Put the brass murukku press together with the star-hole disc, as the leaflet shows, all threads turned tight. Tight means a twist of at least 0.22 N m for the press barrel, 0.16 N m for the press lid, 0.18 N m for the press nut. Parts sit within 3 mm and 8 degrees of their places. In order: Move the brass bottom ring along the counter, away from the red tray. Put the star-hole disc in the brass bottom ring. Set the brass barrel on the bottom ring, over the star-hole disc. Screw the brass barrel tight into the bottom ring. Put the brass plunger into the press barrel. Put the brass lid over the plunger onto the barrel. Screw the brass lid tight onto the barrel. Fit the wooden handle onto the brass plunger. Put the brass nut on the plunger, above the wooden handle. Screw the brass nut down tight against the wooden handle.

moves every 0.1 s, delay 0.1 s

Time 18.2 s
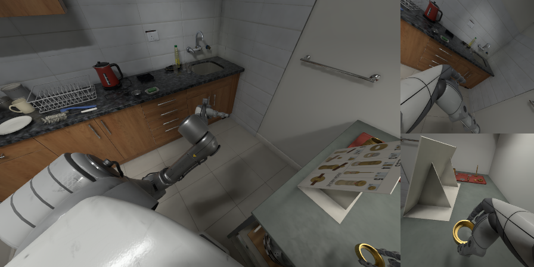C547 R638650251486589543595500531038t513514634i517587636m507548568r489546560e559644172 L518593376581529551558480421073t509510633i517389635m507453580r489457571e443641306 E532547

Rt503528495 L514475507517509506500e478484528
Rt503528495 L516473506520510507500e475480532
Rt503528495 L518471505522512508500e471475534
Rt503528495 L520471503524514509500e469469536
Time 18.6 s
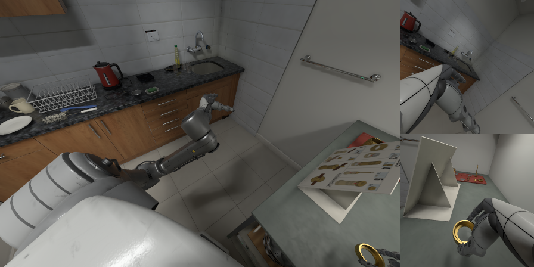C547 R638650251486589543595500531038t513514634i517587636m507548568r489546560e559644172 L524584379584525548549503413073t509510633i517389635m507453580r489457571e436636315 E532547

Rt503528495 L521473500525516511500e466463536
Rt503528495 L520478498525517513500e465458536
Rt503528495 L518481496526518515500e464451535
Rt503528495 L515487496526518517500e463445532
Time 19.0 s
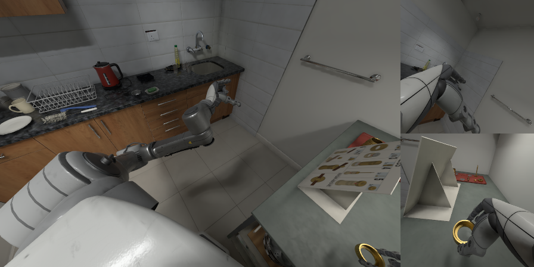C547 R638650251486589543595500531038t513514634i517587636m507548568r489546560e559644171 L533573379589524538526540412073t509510633i517389635m507453580r489457571e423621330 E532547

Rt503528495 L510493496524519519500e462440528
Rt503528495 L503500497523519522500e462435523
Rt503528495 L495505500522518524500e463431517
Rt503528495 L486509505520517525500e464428510
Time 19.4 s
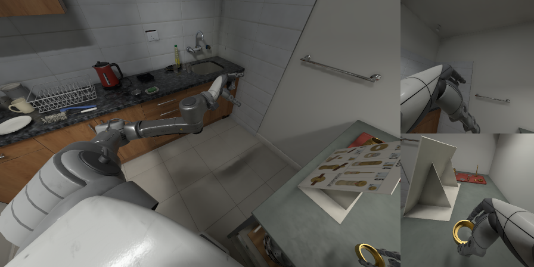C547 R638650251486589543595500531038t513514634i517587636m507548568r489546560e559644171 L538571377589538525489571431073t509510633i517389635m507453580r489457571e408596342 E532547

Rt503528495 L476512509517516527500e464426503
Rt503528495 L465514512514514528500e467426496
Rt503528495 L454512515512511528500e470427489
Rt503528495 L444509517510509528500
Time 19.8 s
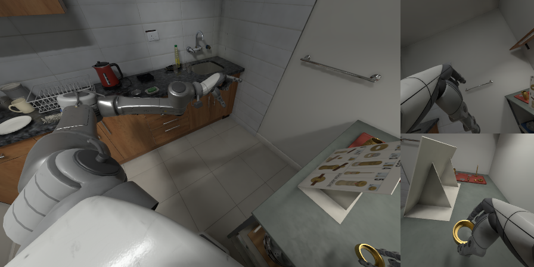C547 R638650251486589543595500531038t513514634i517587636m507548568r489546560e559644171 L529577381574564520448574457073t509510633i517389635m507453580r489457571e393567344 E532547

Rt503528495 L436506518507507528500
Rt503528495 L430501517505504527500
Rt503528495 L425496515503502526500
Rt503528495 L422492511501500524500
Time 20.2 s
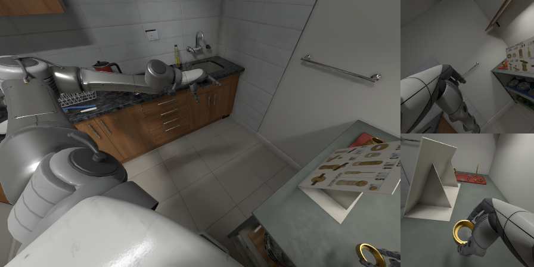C547 R638649251486589543595500531038t513514634i517587636m507548568r489546560e560644171 L503581389547585523419552471073t509510633i517389635m507453580r489457571e382538334 E532547

Rt503528495 L422488506499498522500
Rt503528495 L425486502498497520500
Rt503528495 L429484498498496517500
Rt503528495 L435484494497495515500
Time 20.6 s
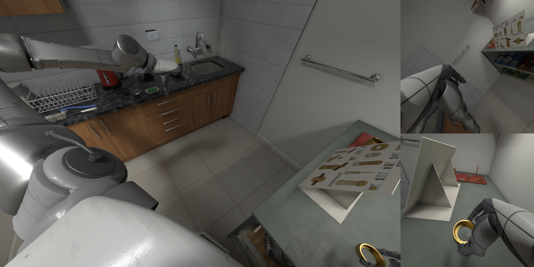C547 R638649251486589543595500531038t513514634i517587636m507548568r489546560e560644171 L466576393515596523407522469073t509510633i517389635m507453580r489457571e374516313 E532547

Rt503528495 L443484491497495513500e493479469
Rt503528495 L452485490497496510500e494486474
Rt503528495 L461487490497496508500e496489479
Rt503528495 L470490491497497506500e498491484
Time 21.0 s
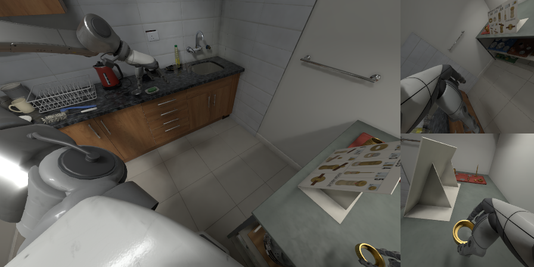C547 R638650251486589543595500531038t513514634i517587636m507548568r489546560e560644172 L442571389498598520408506462073t509510633i517389635m507453580r489457571e372509301 E532547

Rt503528495 L480492493498498504500e499494489
Rt503528495 L489496495e500497494
Rt503528495 L496498497499499501500e500500499
Rt503528495 L499499499500499501500
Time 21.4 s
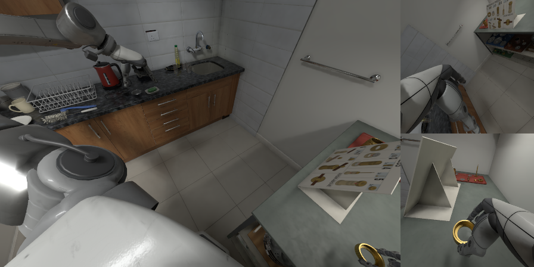C547 R638650251486589543595500531038t513514634i517587636m507548568r489546560e560644172 L434568387493598518408500460073t509510633i517389635m507453580r489457571e372507298 E532547

Rt503528495 L501499499
Rt503528495 L501499498
Rt503528495 B500500499
Rt503528495 B501502497
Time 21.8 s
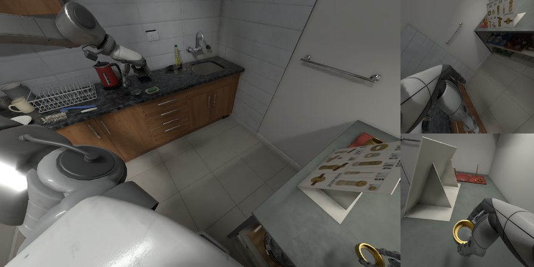C547 R638650251486589543595500531038t513514634i517587636m507548568r489546560e560644172 L434568387492598517409500459073t509510633i517389635m507453580r489457571e372507298 E532547

Rt503528495 B502505493
Rt503528495 B503509488
Rt503528495 B504513483
Rt503528495 B505517478
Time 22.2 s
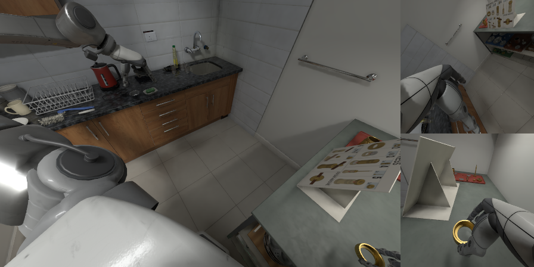C547 R638650251486589543595500531038t513514634i517587636m507548568r489546560e559644172 L434568387492598518409500459073t509510633i517389635m507453580r489457571e371507298 E532547

Rt503528495 B506521473
Rt503528495 B507524468
Rt503528495 B509527464
Rt503528495 B510530460
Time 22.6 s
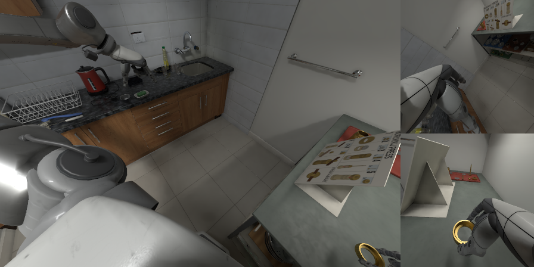C547 R638650251486589543595500531038t513514634i517587636m507548568r489546560e560644172 L434568387492598517409500459073t509510633i517389635m507453580r489457571e372507298 E532547

Rt503528495 B512534455
Rt503528495 B513537451
Rt503528495 B514540447
Rt503528495 B515542443
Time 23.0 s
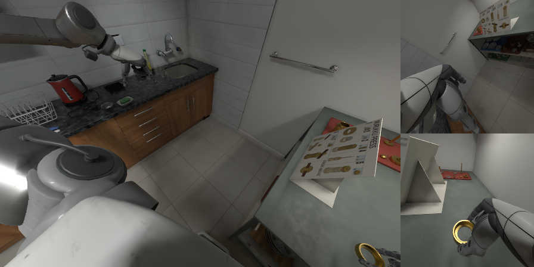C547 R638650251486589543595500531038t513514634i517587636m507548568r489546560e560644172 L434568387492598517409500459073t509510633i517389635m507453580r489457571e372507298 E532547

Rt503528495 B516545439
Rt503528495 B517548436
Rt504528495 B518550432
Rt504528495 B519552429
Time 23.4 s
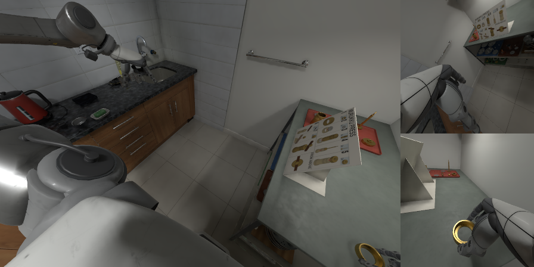C547 R638650251486589543595500531038t513514634i517587636m507548568r489546560e560644172 L434568387492598517409500459073t509510633i517389635m507453580r489457571e372507298 E532547

Rt504528495 B520554426
Rt504528495 B521557424
Rt504528495 B522559421
Rt504528495 B523560419
